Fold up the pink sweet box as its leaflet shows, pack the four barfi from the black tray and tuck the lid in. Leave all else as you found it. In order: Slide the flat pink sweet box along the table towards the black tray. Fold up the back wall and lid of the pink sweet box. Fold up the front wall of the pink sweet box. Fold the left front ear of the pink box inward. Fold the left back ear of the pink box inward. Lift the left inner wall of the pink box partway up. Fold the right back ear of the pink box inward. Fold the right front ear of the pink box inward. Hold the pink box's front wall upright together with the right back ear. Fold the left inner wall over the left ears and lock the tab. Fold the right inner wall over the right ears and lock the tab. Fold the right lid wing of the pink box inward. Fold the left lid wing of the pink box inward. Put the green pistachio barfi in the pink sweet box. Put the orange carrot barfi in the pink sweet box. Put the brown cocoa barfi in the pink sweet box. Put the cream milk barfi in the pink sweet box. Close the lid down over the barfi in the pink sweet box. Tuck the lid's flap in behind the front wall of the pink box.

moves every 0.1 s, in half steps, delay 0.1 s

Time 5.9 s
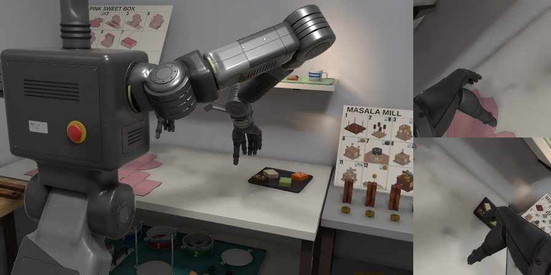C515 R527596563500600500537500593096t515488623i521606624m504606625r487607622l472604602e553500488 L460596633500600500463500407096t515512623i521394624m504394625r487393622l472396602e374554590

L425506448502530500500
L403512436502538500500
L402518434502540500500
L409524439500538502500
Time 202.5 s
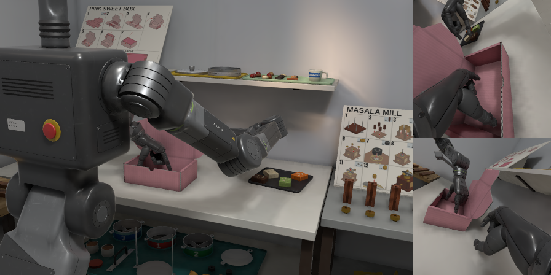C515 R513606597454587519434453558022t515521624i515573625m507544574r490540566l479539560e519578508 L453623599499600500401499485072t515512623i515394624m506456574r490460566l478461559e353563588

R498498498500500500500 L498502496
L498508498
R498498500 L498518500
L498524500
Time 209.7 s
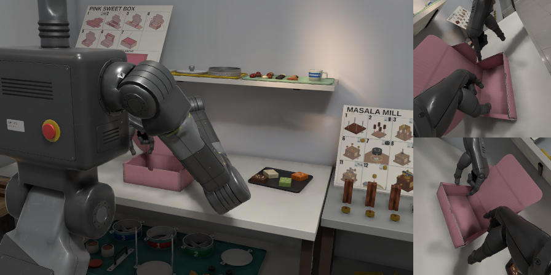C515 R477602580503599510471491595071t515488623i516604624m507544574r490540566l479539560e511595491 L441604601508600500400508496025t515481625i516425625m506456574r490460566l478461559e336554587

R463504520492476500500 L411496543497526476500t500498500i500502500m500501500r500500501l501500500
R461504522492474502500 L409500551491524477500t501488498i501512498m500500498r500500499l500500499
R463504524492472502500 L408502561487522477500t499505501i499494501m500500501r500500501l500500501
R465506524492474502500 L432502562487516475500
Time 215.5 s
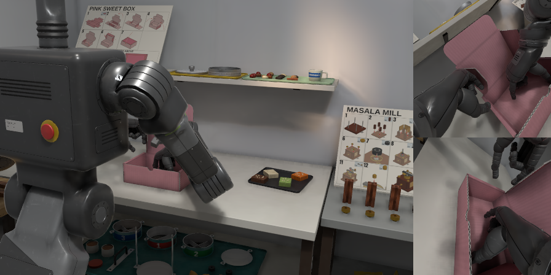C515 R463629595500600500438500578072t515488623i515605623m507544574r490540566l479539560e502594505 L439602611530592523434538436021t515479624i515428626m506457574r490460566l479461560e338594558

Ri501487504 L544494506493466516500
Ri501486504 L545496513491466512500
Rt502505501 L537498514493474510500i501498500
L525500511496484506500
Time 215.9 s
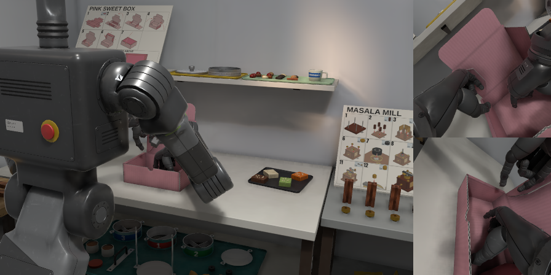C515 R463628595500600501438500578070t516488622i515603624m507544574r490540566l479539560e502594505 L446601612517595525448530420021t515479624i515428626m506457574r490460566l479461560e357599558

L514500509498492504500
Rt501505501
L498500498498500502500
L490500493498504502500
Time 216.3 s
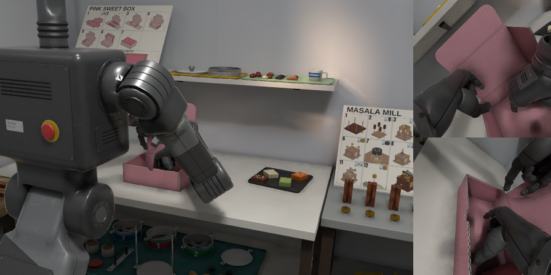C515 R463628595500600501438499578070t516488622i515603625m507544574r490540566l479539560e502594505 L448601613514596524452528417022t515479624i516428626m506457574r490460566l479461560e364599559

L471498488496512504500
Rt500505501 L451498485492520506500i499498499
L439498485492528508500
L443498483493534510500i499499500
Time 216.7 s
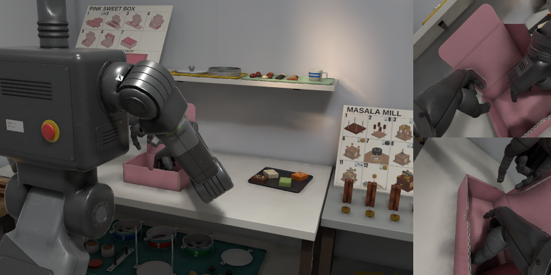C515 R463628595500600501438500578070t516488622i515603625m507544574r490540566l479539560e502594505 L441601610514597519443524421022t515479624i515427625m506457574r490460566l479461560e357598560

R502512494 L456500469497536512500
R502502494 L471504454499534516500
R504492494 L483506449497532516500i500502500
R504480494 L493504454495532514500
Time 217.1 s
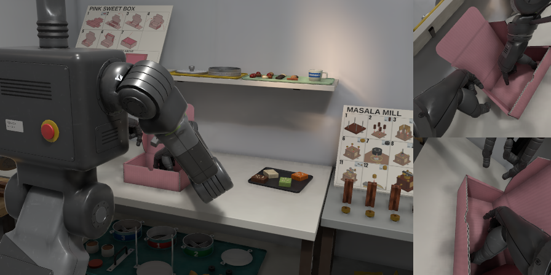C515 R462628595500600500438500578065t516492623i515599626m507544574r490540566l479539560e502594505 L432602603509598515424516437023t515479624i515426625m506457574r490460566l479461560e344594561

R502480496t499498501i500495501 L498500470495524510500
Rt500496501i500505499 L499500486
Rt500496500i500512497
Ri500512497
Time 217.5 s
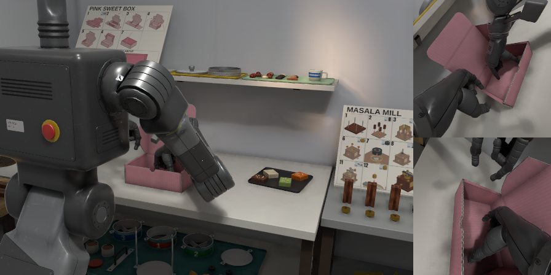C515 R463626594500600499438501579066t515489623i516595627m507544574r490540566l479539560e503594506 L432602598505599512416510447022t515479624i515427625m506457574r490460566l479461560e341592563

hold
hold
hold
L500498496
hold
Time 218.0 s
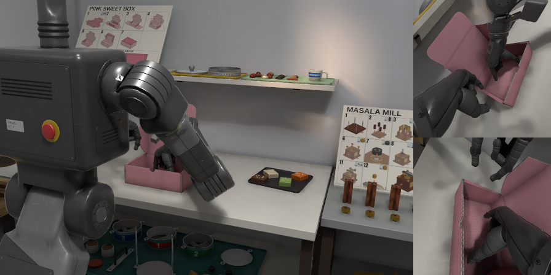C515 R463625594500600499438501579071t516488623i516605624m507544574r490540566l479539560e503594506 L431602598505599511416510447022t515479624i515427625m506457574r490460566l479461560e341592563

hold
hold
R501462490502498498500t499508501i499496501 L472486494496514502500
R499428482506498494500t499514501i499490501 L442474491492528502500
R499414478508496492500t500515501i500489501 L420470491492534504500
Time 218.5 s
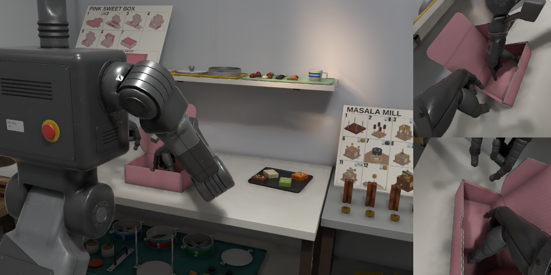C515 R463623594501600499438501578069t516490624i515604624m507544574r490540566l479539560e503593506 L430602598505599510414509450022t515479624i515427625m506457574r490460566l479461560e339591563

R501430474506494492500t500512500i500487500 L414474495492532506500
R505446476506490492500t500505500i500488500 L410480501490532507500
R511462475506488492500t500506500i500495500 L410482505489530509500
R516478473508484492500t500503500i500499500 L442488505494518508500
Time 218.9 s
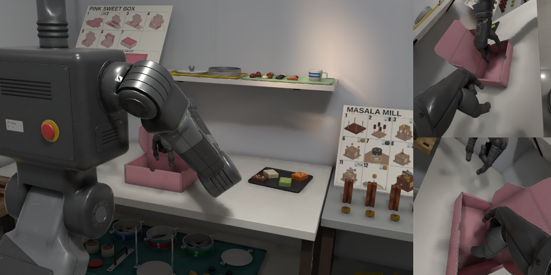C515 R463608590506600506434500576044t515506624i515587625m507544574r490540566l479539560e508590506 L413597597503600503405504470022t515479624i515427625m506457574r490460566l479461560e322580563

R522486469509478490500t500511500i500492500m500500499r500500499l500500499 L476494501498508504500
R530492466508472492500t500501500i500497500m500500501r499500500l500500499
R538494464508466492500t500507500i500491500m499500500
R546496467506466496500t500497500i500503500m500500501r500500501l500500501
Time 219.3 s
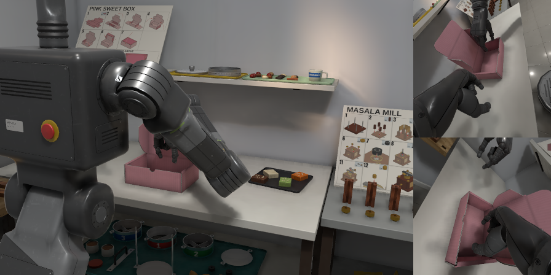C515 R467605584511599513424500565034t515514625i515581625m507544573r490540565l479539559e514589501 L404595598500600500402500479022t515479624i515427625m506457574r490460566l479461560e316575563

R554496469504466498500t500497500i500503500
R566498470500466500500e536482468
R576500468500470500500
R576500466500482500500
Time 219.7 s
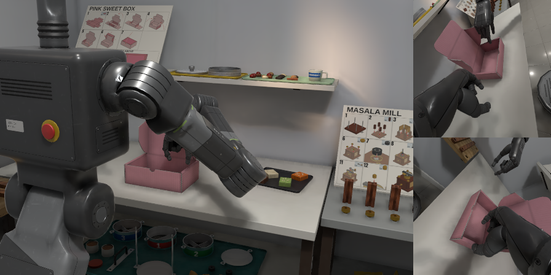C515 R478605578509598519410500544037t515511625i515583625m507544574r490540566l479539560e522585494 L405595597500600500402500479022t515479624i515427625m506457574r490460566l479461560e317576563

R572498464
R568498460
R569498456500502498500
R567498452500506498500
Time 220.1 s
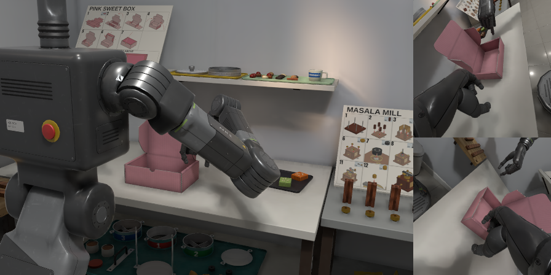C515 R493605571507598520407499537038t515510625i515583625m507544574r490540566l479539560e528582485 L405595597500600500402500479022t515479624i515427625m506457574r490460566l479461560e317576563

R565496448500508500500
R563496445500512500500
R561496441502516498500
R558496437502520498500
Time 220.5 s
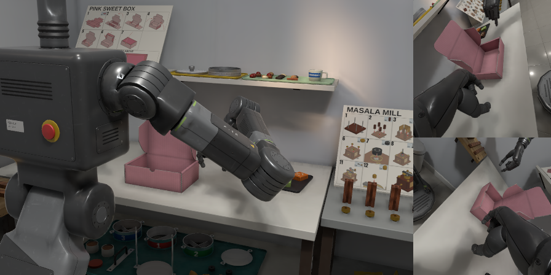C515 R507604561509598520409500542038t515510625i515583625m507544574r490540566l479539560e534577471 L405595597500600500402500479022t515479624i515427625m506457574r490460566l479461560e317576563

R558496435502524500500
R558496433502532500500e510454400
R552494435500536498500e506446402
R530494458500524498500
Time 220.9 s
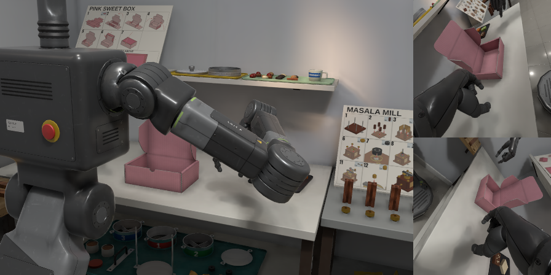C515 R519603548513597520418499557038t515510625i515583625m507544574r490540566l479539560e537569452 L405595597500600500402500479022t515479624i515427625m506457574r490460566l479461560e317576563

hold
R500500500
hold
hold
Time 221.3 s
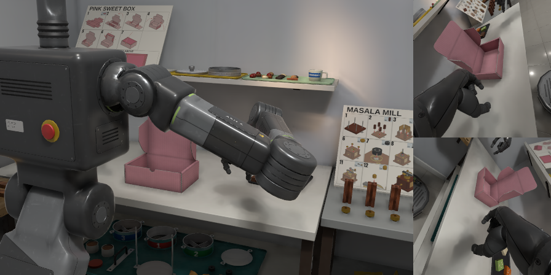C515 R523603542516597518425500566038t515510625i515583625m507544574r490540566l479539560e537564444 L405595597500600500402500479022t515479624i515427625m506457574r490460566l479461560e317575563

hold
hold
L498500502
L498500502
hold
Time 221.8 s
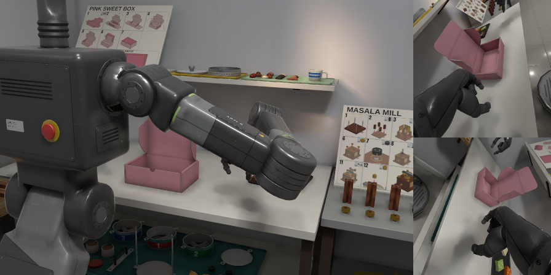C515 R523603542516597518425500566038t515510625i515583625m507544574r490540566l479539560e537564444 L405595597500600500402500479022t515479624i515427625m506457574r490460566l479461560e317575563

hold
B501500505
B504500518
B507500537
B511500553
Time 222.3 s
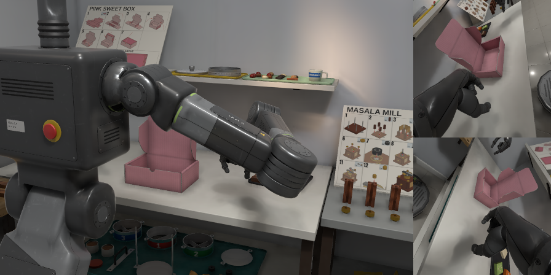C515 R521603546515597519423500563038t515510625i515583625m507544574r490540566l479539560e538564447 L401595597500600501403500476022t515479624i515427625m506457574r490460566l479461560e315575561

B513500561
B513499561
B510499554
B507500539
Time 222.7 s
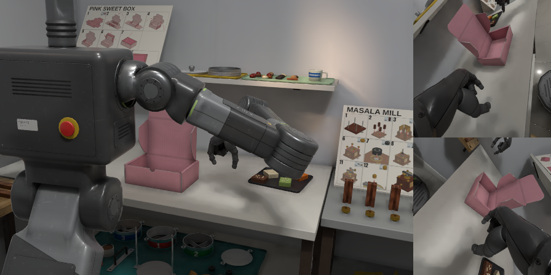C515 R512603569512597521413500549038t515510625i515583625m507544574r490540566l479539560e545564472 L385595599500600500409500459022t515479624i515427625m506457574r490460566l479461560e307575548

B504500518
hold
hold
hold
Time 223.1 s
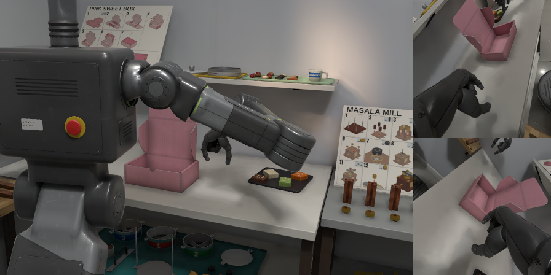C515 R508603575511597521410500545038t515510625i515583625m507544574r490540566l479539560e547564483 L380595599500600500411500455022t515479624i515427625m506457574r490460566l479461560e304575542

hold
hold
R537510526504490498500t500501500i500499500
R573520548510482495500t500504500i500496500l500500499
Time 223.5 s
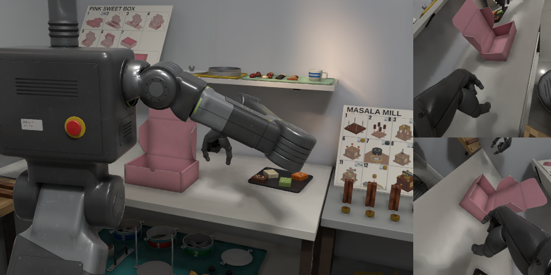C515 R509603575511597522410500544038t515510625i515583625m507544574r490540566l479539560e547564483 L380595598500600500411500455022t515479624i515427625m506457574r490460566l479461560e304575542

R597526558512480495500t500501500i500499500
R595526547510484495500
R596524539510488497500i500501500
R594524529510492497500
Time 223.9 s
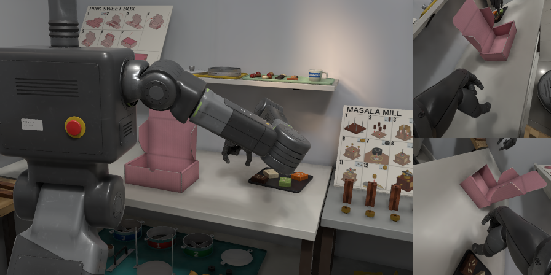C515 R528608586510595531405500532036t515512625i515582625m507544574r490540566l478539559e545568490 L380595598500600500411500455022t515479624i515427625m506457574r490460566l479461560e304575542

R597526524508494496500
R599526520508494494500
R599526514508496496500
R604526508506498496500
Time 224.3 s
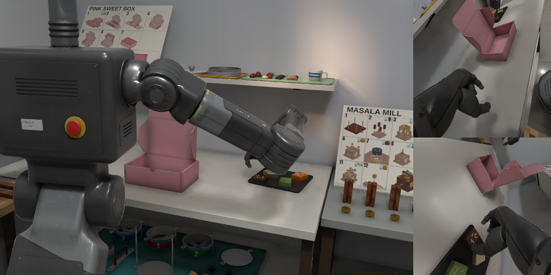C515 R548614591510592537404499528036t515512625i515582625m507544574r490540566l478539559e544570497 L380595598500600500411500455022t515479624i515427625m506457574r490460566l479461560e304575542

R606528500504498496500
R598526496504498496500
R562516494
hold
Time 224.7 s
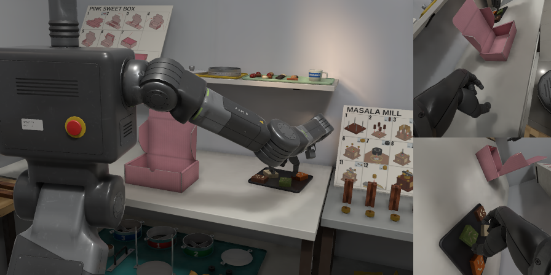C515 R569619591510591541404499526036t515512625i515582625m507544574r490540566l478539559e543569507 L380595599500600500411500455022t515479624i515427625m506457574r490460566l479461560e304575542

R502498498
hold
hold
R494512502
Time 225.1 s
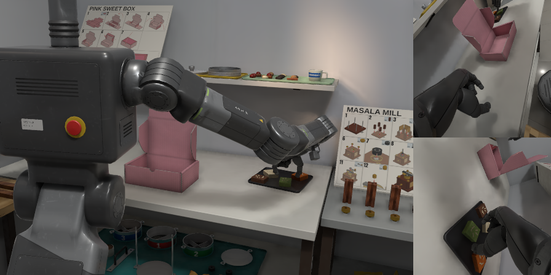C515 R570620591511591541404500526036t515512625i515582625m507544574r490540566l478539559e543568509 L380595598500600500411500455022t515479624i515427625m506457574r490460566l479461560e304575542

R492526504
R492534502
R496530500
R498520500
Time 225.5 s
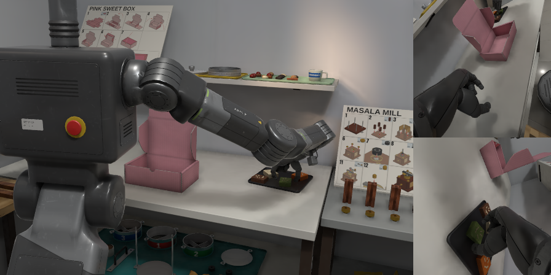C515 R569625591511591541404500526036t515512625i515582625m507544574r490540566l478539559e541570510 L380595599500600500411500455022t515479624i515427625m506457574r490460566l479461560e304575542

hold
hold
hold
Rt500505500i500495500
hold
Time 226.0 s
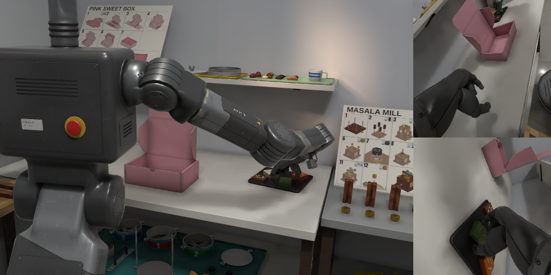C515 R569627591511591541404500527036t515512625i515582625m507544574r490540566l478539559e541570511 L380595598500600500411500455022t515479624i515427625m506457574r490460566l479461560e304575542

Ri500495500
Rt500504500i500495500
Rt501504500i501495500
Rt501504500i501495500
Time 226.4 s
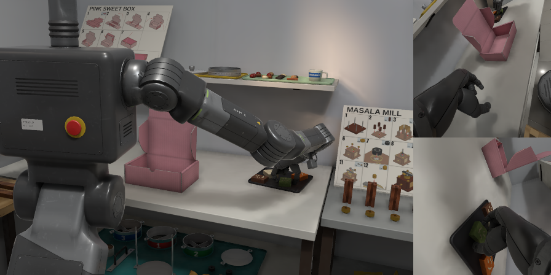C515 R569627591511591541404500527028t514516625i514576625m507544574r490540566l478539559e541570511 L380595598500600500411500455022t515479624i515427625m506457574r490460566l479461560e304575542

Rt501504500i501495500
Rt500505500i500495500
Rt500505500i500495500
Rt500502499i500497499
Rt501505499i501493499m500500498r500500498l501500499
Rm500500497r500500497l501500497
Ri501494499m500500497r500500497
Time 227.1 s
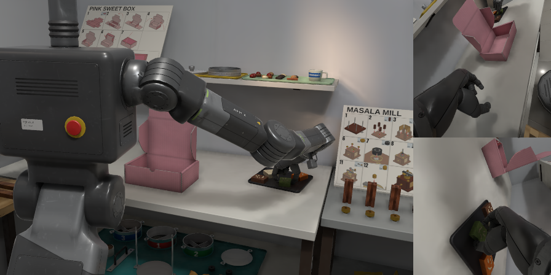C515 R569627591511591541404500526023t515520624i515572625m507544574r490540566l479539559e541570511 L380595598500600500411500455022t515479624i515427625m506457574r490460566l479461560e304575542

Rt501506499i501493499m500500497r500500497l500500497
Rm500500497r500500497
Rm500500497l500501498
Rm500500497r500501498
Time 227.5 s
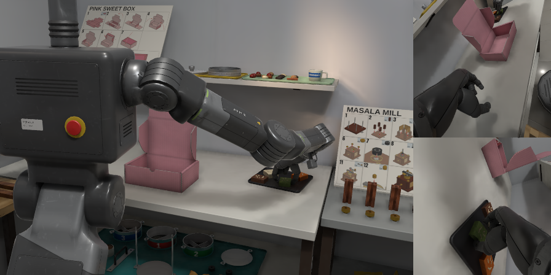C515 R569627591511591541404500527022t515521624i515571625m507544570r490540562l479539555e541570511 L380595598500600500411500455022t515479624i515427625m506457574r490460566l479461560e304575542

R500496498
R500474498
R498448500t500505499i501494499r499501499
R488442499i501495499
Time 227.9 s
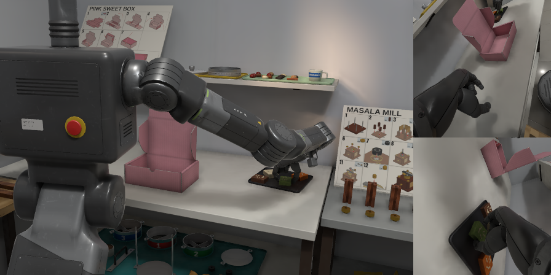C515 R569624591511591541404500527022t515521624i515571626m507544567r490541560l479540554e541570510 L380595599500600500411500455022t515479624i515427625m506457574r490460566l479461560e304575542

R474452499498500500500m500500501r500501500
R454462497
R434466496496502502500r500500501l500500501
R414472491494504502500e509500450
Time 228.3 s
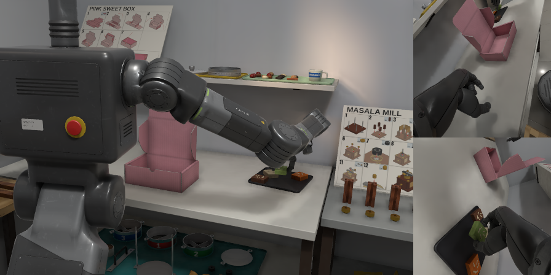C515 R563615591511591539404501527022t515520624i515571625m507544568r490542560l479540554e543569505 L380595599500600500411500455022t515479624i515427625m506457574r490460566l479461560e304575542

R400474490494504504500e509498450
R393476488494504504500
R389478488494504504500
R391480486494504504500
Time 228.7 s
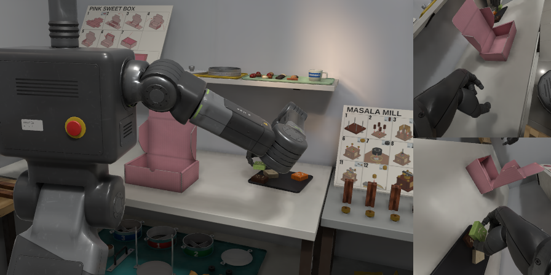C515 R543610589511593534405501530022t515520624i515571625m507544568r490541561l478540555e545569495 L380595598500600500411500455022t515479624i515427625m506457574r490460566l479461560e304576543

R397482482494504504500
R401484476494504504500
R402486468494504504500
R400488464492504504500
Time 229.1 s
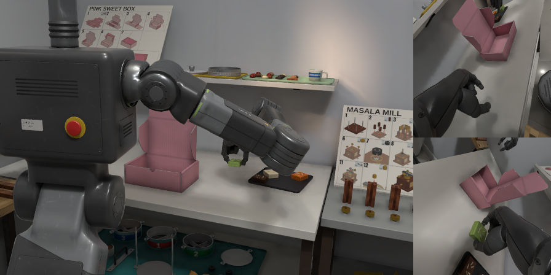C515 R522607584511595530405500533022t515520624i515571625m507544568r490541561l478540555e545569490 L380595598500600500411500455022t515479624i515427625m506457574r490460566l479461560e304576543

R400488462492504504500
R400490468494504504500
R397494476496504504500
R391496488496502504500
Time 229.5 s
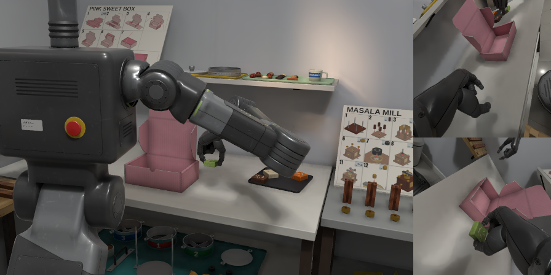C515 R501606577510596525407500536022t515520624i515571625m507544568r490541561l478540555e545569488 L380595598500600500411500455022t515479624i515427625m506457574r490460566l479461560e304576543

R388498500496502502500
R389498518
R394500534502500500500
R399502546506500498500
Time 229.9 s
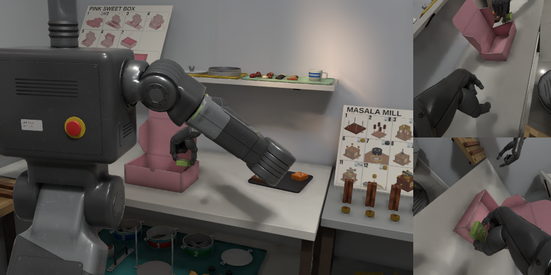C515 R479606578509597523407500537022t515520624i515571625m507544568r490541561l478540555e539578497 L380595598500600500411500455022t515479624i515427625m506457574r490460566l479461560e304576543

R403504551508500498500
R413510551508500496500
R425520554510500497500
R441536559514500495500i500494499
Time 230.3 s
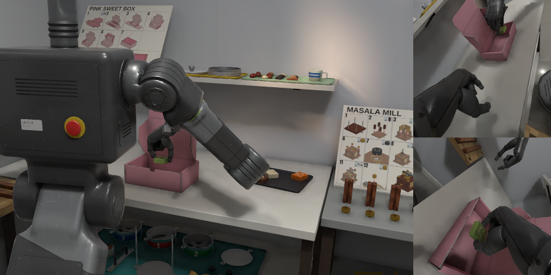C515 R460608589512596527407501537022t515520624i515571625m507544568r490541561l478540555e526588514 L380595599500600500411500455022t515479624i515427625m506457574r490460566l479461560e304576543

R456548562516500495500t500506500r500500499l501500499
R479556559514500495500m500500499e457524510
R499556550512500497500
R510554537508500498500
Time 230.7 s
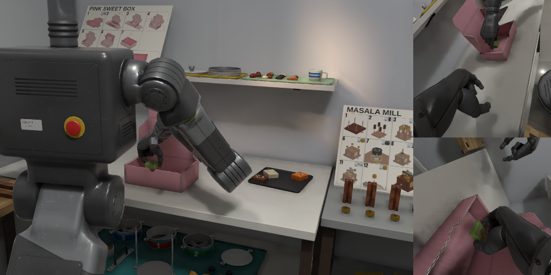C515 R452617602515592536407501537022t515520625i515571625m507544567r490541560l479540554e515593520 L380595599500600500411500455022t515479624i515427625m506457574r490460566l479461560e304575542

R513546527506500498500
R507534514
R504522504
R502512498t500505499i500495499
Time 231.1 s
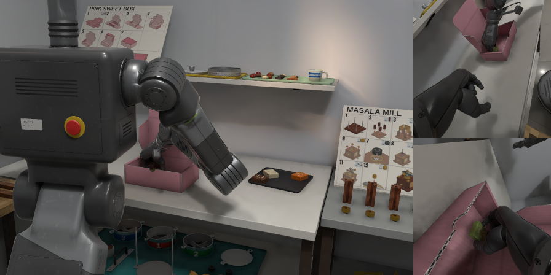C515 R454626607516591539407501537022t515520625i515571625m507544567r490541560l479540554e513595520 L380595599500600500411500455022t515479624i515427625m506457574r490460566l479461560e304575542

Rm500500501
Ri501495499
Rr500500501l500500501
hold
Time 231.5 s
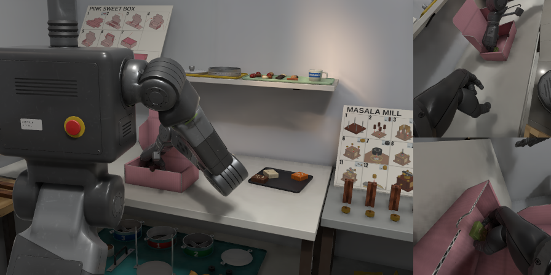C515 R454627607516591539407501537022t515520625i515571625m507544568r490541560l479540554e513595519 L380595599500600500411500455022t515479624i515427625m506457574r490460566l479461560e304575542

hold
hold
R502498500
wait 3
Rt500503500i500498500
Rt500501500i500500501
Rt500499500i500501500
Rt500498500i500501500
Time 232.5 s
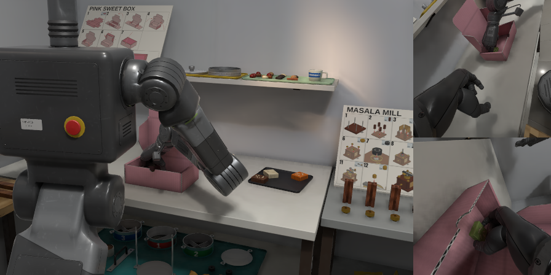C515 R454627607516591539407500537023t515520625i515572626m507544568r490541561l478540555e513595519 L380595599500600500411500455022t515479624i515427625m506457574r490460566l479461560e304575542

R502500498t500497500i500502499
Rt500497500i500503500
Rt500493500i500508500m500500503r500500502l500500502
Ri500508500m500500504r500499503
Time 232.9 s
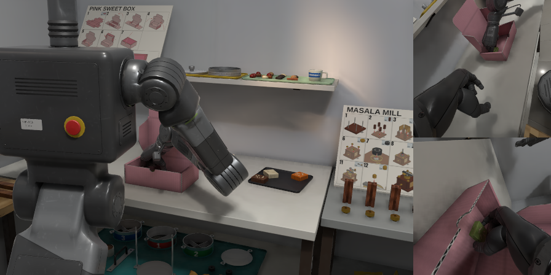C515 R454627607516591539407500537028t514517625i515575625m507544568r490541561l478540555e513595519 L380595599500600500411500455022t515479624i515427625m506457574r490460566l479461560e304575542

Ri500508500m499500505r500499503
Ri500504500r500500502l500500502
Ri500501500m500500502r500500502
Ri500499500m500500501r500500502
R500490498m500500501
